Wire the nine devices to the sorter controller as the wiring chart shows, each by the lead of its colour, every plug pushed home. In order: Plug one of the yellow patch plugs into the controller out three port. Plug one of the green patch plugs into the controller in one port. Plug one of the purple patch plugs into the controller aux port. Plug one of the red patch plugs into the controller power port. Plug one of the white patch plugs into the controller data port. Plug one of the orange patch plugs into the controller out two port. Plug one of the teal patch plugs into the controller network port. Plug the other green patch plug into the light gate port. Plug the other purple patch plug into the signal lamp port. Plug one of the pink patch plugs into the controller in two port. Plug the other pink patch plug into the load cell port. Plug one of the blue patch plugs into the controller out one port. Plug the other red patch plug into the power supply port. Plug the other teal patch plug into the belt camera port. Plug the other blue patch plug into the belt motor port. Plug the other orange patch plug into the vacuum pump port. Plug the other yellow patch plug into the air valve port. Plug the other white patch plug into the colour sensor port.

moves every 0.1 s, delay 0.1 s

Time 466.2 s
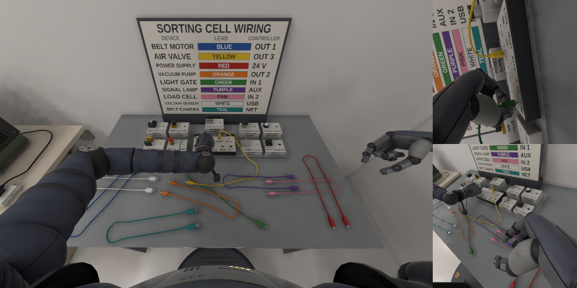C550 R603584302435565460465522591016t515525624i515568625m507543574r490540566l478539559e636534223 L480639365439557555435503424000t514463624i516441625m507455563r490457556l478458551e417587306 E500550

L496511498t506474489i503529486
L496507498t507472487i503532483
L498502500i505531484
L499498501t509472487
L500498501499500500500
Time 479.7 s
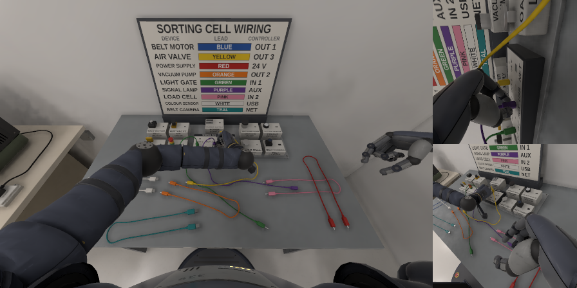C551 R604585302435565460465522591016t515525624i515568625m507543574r490540566l478539559e636534223 L501640365428560534464511407000t513464624i517443626m507455564r490457557l478458552e451588310 E500550

Lt502508501i498492499m499501509r500502508
Lt502508501i498491499
Li499494500l500500502
Lt500501500i499498500m500500502r500500502
R500501500500499500500 L501499500i500501501l500500502
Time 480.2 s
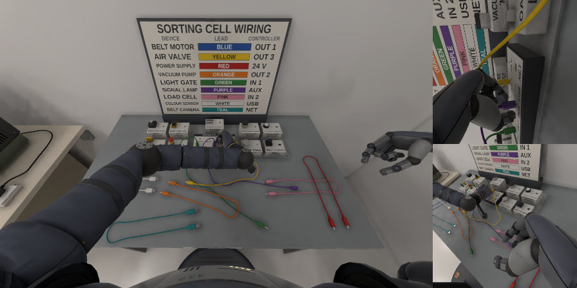C551 R604585302435565460465522591016t515525624i515568625m507543574r490540566l478539559e636534223 L501640365428560534464510407013t515473625i515434625m506456573r490460565l478460557e451588310 E500550

R499505500502490501500 L506494498i500501500e503504498
R498511499505480501500 L511488495i500501500e507507496
R499517499506475501500 L518481492l501500501e511508495
R499522498506474502500 L521473490t500503500i500497500e514502497
R499526496506475502500 L511465485499500499500
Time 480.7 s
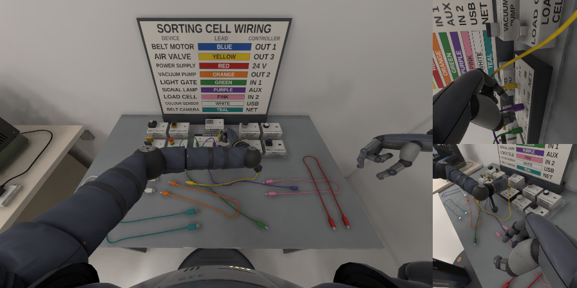C551 R604590301449568447439515578016t515525624i515568625m507543574r490540566l478539559e638542230 L507633362428560534464510407012t515472625i515434625m506457574r490460566l478460559e454590308 E500550

R498528495506475501500 L495459482498500497500l500501501
R497529495506475501500 L473461479495499491500
R497531495506475501500 L456466477492498485500
R497535494506475501500 L448472476490498482500e437500496
R498538492506475501500 L446475475489498482500
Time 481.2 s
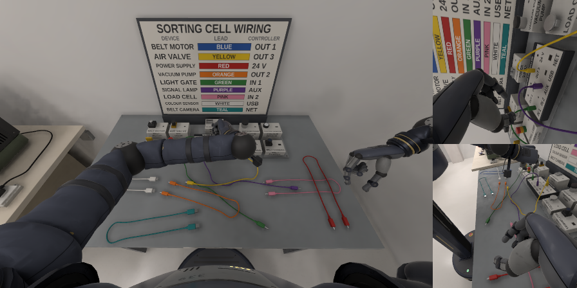C551 R604607298475573437409505542016t515525624i515568625m507543574r490540566l478539559e638556243 L496614351440575528467508406016t515475625i515432625m506457575r490460566l479461560e441588310 E500550

R499542490506475501500 L445477475489498482500
R499546489506476501500 L445479475489498482500
R499547488505481501500 L444480475489498482500e435496470
R499544488503487501500 L443481475489498482500e429483464
R500537490502494500500 L443482475489498481500e430481453
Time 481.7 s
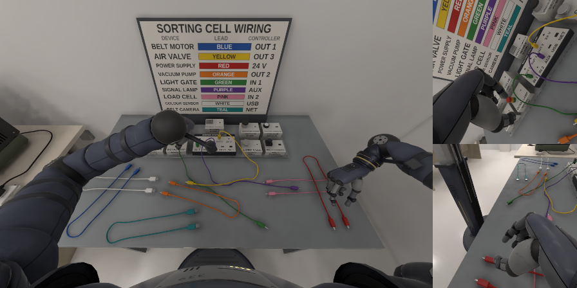C551 R604632292499579439400500502016t515525624i515568625m507543574r490540566l478539559e635568251 L467602337469595510470500405016t515475625i515432625m506457575r490460566l478461560e405588299 E500550

R500528491 L444483475488498480500e433481440
R500514495 L443485474488499480500
R500504498 L444485475489499481500
L452487478490498483500
L461489483492498485500
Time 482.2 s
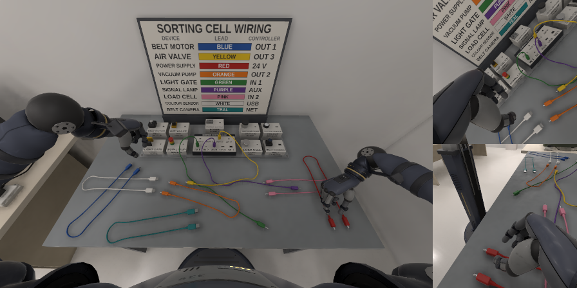C551 R605642290501580440400500499016t515525624i515568625m507543574r490540566l478539559e634573252 L439594323504599489471491405016t515475625i515432625m506457575r490460566l478461560e370574265 E500550

L466491485493499487500
L464491484492500486500e495417444
L458490483491499484500e505434453
L452489482490497482500e508460460
L449490480489497479500
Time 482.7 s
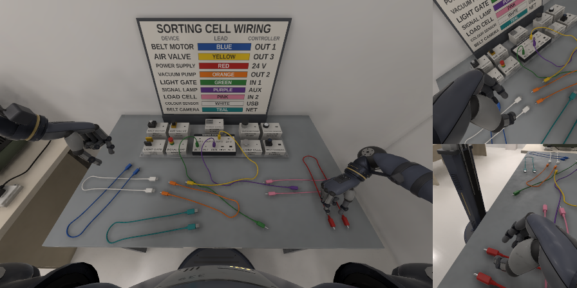C550 R604642290501580440400500499016t515525624i515568625m507543574r490540566l478539559e634572252 L418589314531591474469484406016t515475625i515432625m506457575r490460566l478461560e362538233 E500550

L451491480488498477500
L460493483488499477500
L472496488489500480500
L487498494493500489500
hold
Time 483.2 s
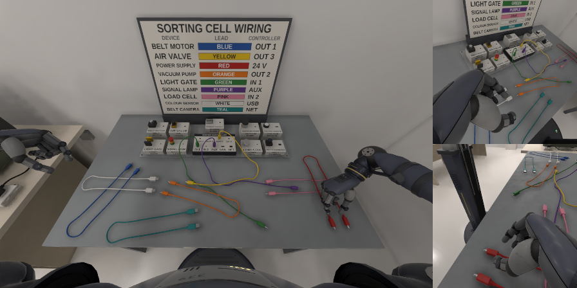C551 R605642290501580440400500499016t515525624i515568625m507543574r490540566l478539559e635572252 L398583305563566460465478409016t515475625i515432625m506457575r490460566l478461560e364534225 E500550

hold
L501500500
R500503499
R500511495498501500500
R501518492498502500500
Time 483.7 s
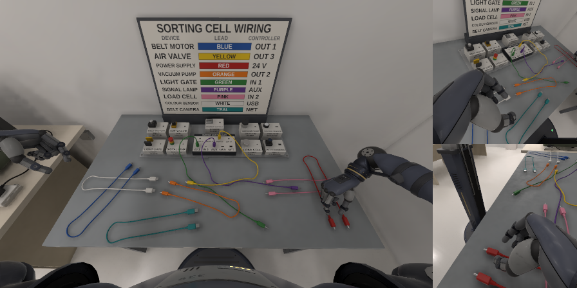C551 R605643289501580440400500499016t515525624i515568625m507543574r490540566l478539559e634572252 L398583304563565459464477409016t515475625i515432625m506457575r490460566l478461560e364534225 E500550

R501517491499502501500
R501513492
R500508494500500500500
R500504497
hold
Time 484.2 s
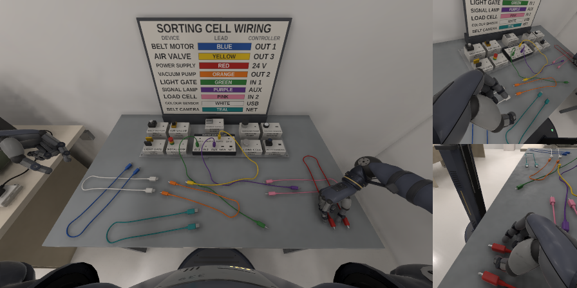C551 R605650285499579438400499501016t515525624i515568625m507543574r490540566l478539559e634575251 L398583304563565459464477409016t515475625i515432625m506457575r490460566l478461560e363534225 E500550

hold
Rt499504500i500496500
hold
Rt499504500i500496500
Rt499505500i500495500
hold
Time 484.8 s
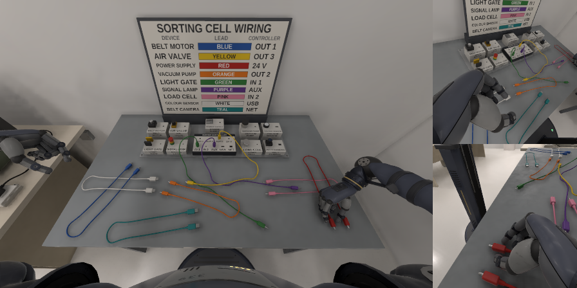C551 R605650285499579438400500501012t516528624i515565625m507543574r490540566l478539559e634575251 L398583305563565459464477409016t515475625i515432625m506457575r490460566l478461560e364534225 E500550

Rt499504500i501495500
Rt499505500i501495500
Rt499505500i501495500
Rt498505500i500495500
Ri500498500
